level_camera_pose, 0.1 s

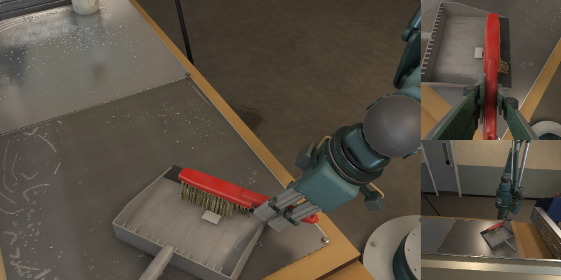R 115 655 491, -42 88 21, 45 0 89, 21. Camera 714, -1 69 72, 100 1 0
R529664373458588521545500589021

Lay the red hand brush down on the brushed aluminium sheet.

R529659375458588521545500589000
